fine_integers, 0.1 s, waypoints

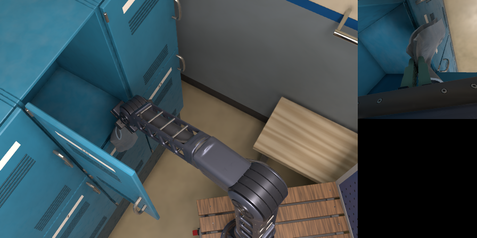R 551 -531 1189, 35 -25 -90, -59 69 -42, 6. Camera 342 80 2565, 0 -40 -92, -99 12 -5
55105,-53133,118918,-10218,26592,-5443,585

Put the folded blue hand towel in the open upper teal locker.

60917,-55459,116237,-11479,26542,-4061,491
